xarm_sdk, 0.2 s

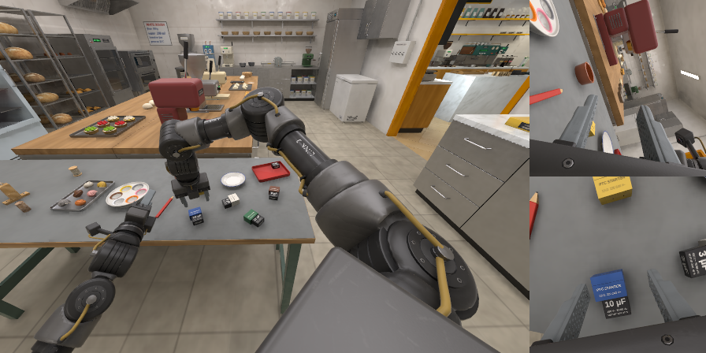R 639 -241 920, 24 -10 -96, -36 -93 0, 67. L 693 -114 979, 78 -63 0, -32 -39 86, 46. Camera 112 -63 1391, 56 -58 -59, -72 -69 0
right.set_servo_cartesian([639.4, -241.4, 920.2, 179.8, -15.3, -21.1])
right.set_gripper_position(515)
left.set_servo_cartesian([692.8, -114.3, 978.5, 90.2, -30.2, 50.8])
left.set_gripper_position(353)

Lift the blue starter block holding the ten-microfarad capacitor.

right.set_servo_cartesian([639.2, -225.2, 920.0, 179.9, -15.1, -21.1])
left.set_servo_cartesian([692.6, -114.6, 978.8, 90.2, -30.2, 50.8])
